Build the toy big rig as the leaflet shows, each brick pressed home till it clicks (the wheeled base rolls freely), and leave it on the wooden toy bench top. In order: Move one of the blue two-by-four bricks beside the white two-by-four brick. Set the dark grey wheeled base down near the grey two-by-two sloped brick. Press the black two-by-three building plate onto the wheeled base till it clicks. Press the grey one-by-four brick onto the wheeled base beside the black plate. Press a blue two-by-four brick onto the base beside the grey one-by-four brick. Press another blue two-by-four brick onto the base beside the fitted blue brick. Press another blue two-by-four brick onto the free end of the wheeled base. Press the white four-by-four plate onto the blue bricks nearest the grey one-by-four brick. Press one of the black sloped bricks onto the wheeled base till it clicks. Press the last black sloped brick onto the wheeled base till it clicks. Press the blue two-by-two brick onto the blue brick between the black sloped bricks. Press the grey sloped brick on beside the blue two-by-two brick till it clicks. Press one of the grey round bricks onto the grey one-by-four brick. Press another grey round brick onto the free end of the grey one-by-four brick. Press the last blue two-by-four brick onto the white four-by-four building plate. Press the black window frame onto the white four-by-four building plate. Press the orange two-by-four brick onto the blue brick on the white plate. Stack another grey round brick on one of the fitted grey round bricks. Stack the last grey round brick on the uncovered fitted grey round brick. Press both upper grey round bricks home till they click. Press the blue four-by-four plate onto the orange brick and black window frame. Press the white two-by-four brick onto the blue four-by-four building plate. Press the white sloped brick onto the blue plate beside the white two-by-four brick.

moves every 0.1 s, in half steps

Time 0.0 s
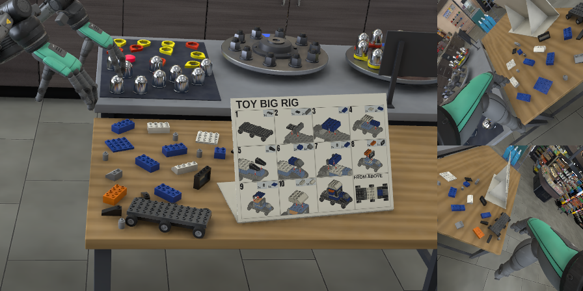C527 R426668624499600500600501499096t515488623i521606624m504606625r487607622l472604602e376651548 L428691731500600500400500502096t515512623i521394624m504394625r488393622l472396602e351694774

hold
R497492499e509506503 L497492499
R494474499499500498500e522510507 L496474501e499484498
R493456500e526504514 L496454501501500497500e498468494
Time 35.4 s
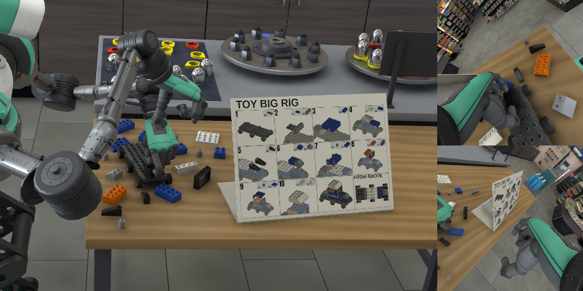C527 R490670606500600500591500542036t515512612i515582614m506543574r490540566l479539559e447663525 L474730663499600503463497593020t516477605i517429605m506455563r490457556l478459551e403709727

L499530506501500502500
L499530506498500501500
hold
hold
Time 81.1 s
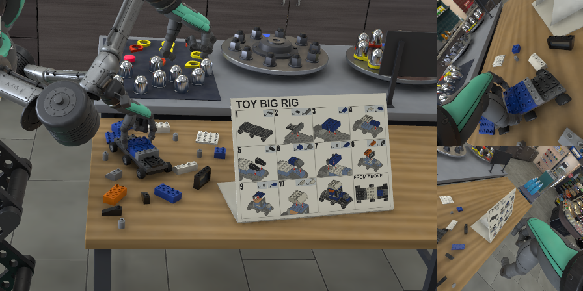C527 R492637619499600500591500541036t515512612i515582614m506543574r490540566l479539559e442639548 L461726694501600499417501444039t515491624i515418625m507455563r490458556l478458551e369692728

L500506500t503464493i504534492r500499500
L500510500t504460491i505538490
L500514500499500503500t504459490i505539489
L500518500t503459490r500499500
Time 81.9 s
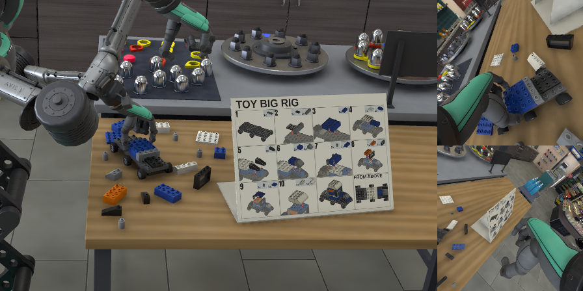C527 R491637619500600500591500541036t515512612i515582614m506543574r490540566l479539559e442639548 L462728694500600498417499444039t516491624i516419625m507455563r490457556l478458551e369693727

hold
hold
hold
L497518502
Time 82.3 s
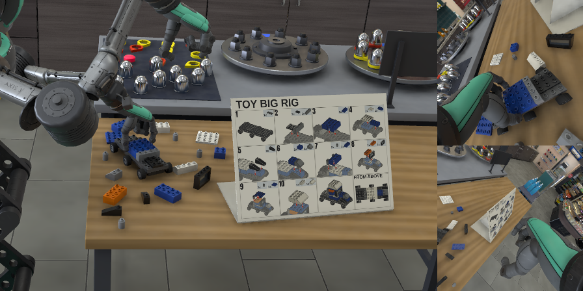C527 R491637619500600500591500541036t515512612i515582614m506543574r490540566l479539559e442639548 L462728694499600497417498444039t516491624i516420625m507455563r490457556l478458551e370693727

L497512502t502463492i503534491
L499506503t501466494i502532493
L499500503499500503500t501468495i502530494
Lt502470495i503528494
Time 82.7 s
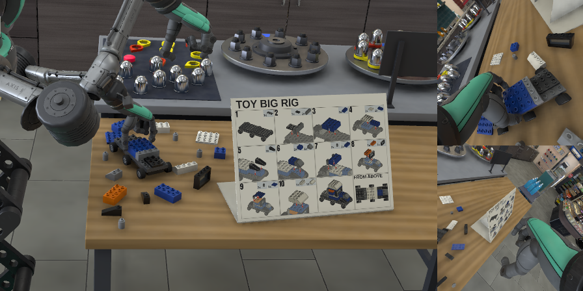C527 R492637619499600500591500541036t515512612i515582614m506543574r490540566l479539559e442639548 L461728695498600497417497444039t515491624i514419625m507455563r490457556l478458551e370693727

Lt502471496i503527495
Lt502472496i503526495
hold
Lt502473496i503525496
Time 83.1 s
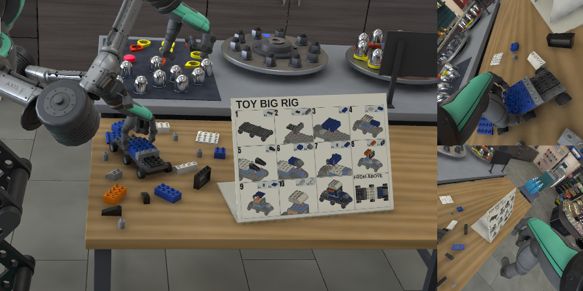C527 R492637619499600500591500541036t515512612i515582614m506543574r490540566l479539559e442639548 L461728695498600497417497444040t515492624i515419625m507455563r490457556l478458551e370693727

L501500497498502501500
L504500492498510501500i503524496
L507498488501516502500
L507500486501518502500t500474497
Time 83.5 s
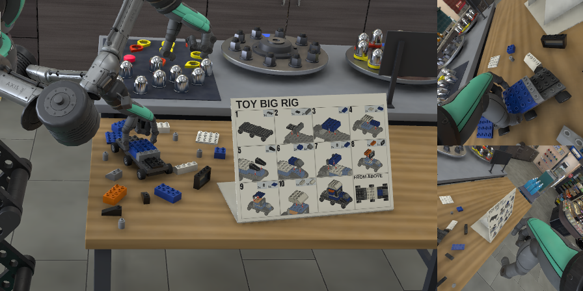C527 R492637620499600500591501541036t515512612i515582614m506543574r490540566l479539559e442639548 L462727693498600498413497450040t517491624i515419625m507455563r490457556l478458551e370692727

L508500483498518501500
L508500483498520501500e509492511
L507500486500520500500e511492512
L507500486500518500500e508494509
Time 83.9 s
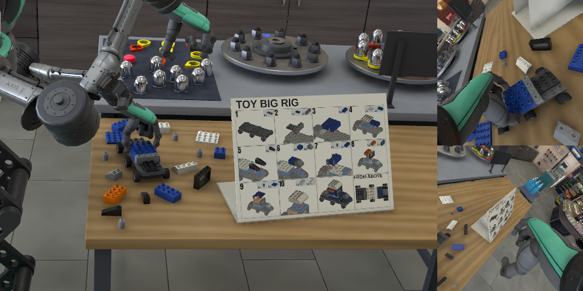C527 R492637619499600500591501541036t515512612i515582614m506543574r490540566l479539559e442639548 L464727690497600498407497463040t516491625i516419625m507455563r490457556l478458551e372691729

L505500489498512501500
L504500495498506501500
hold
hold
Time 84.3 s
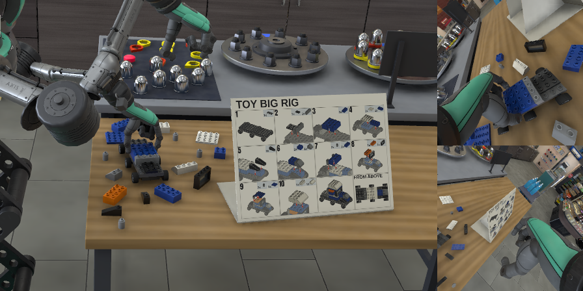C527 R492637619499600500591500541036t515512612i515582614m506543574r490540566l479539559e442639548 L465727689497600498406497467040t516491625i516419625m507455563r490457556l478458551e373691730

hold
hold
hold
Lt500481498i501519497
Lt500493500i500506500
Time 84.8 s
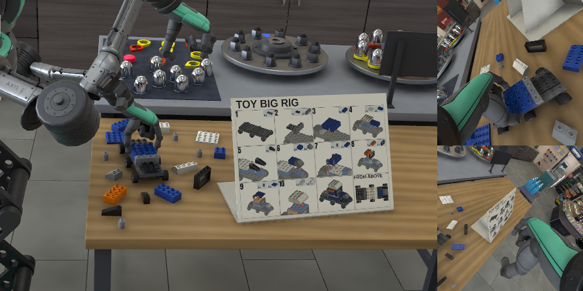C527 R492637619499600500591500541036t515512612i515582614m506543574r490540566l479539559e442639548 L465727689497600498406497467040t516491625i516419625m507455563r490457556l478458551e373691730

Lt500501500i500499500
Lt500501500
Lt500501500i500498500
Lt500502500i500498500
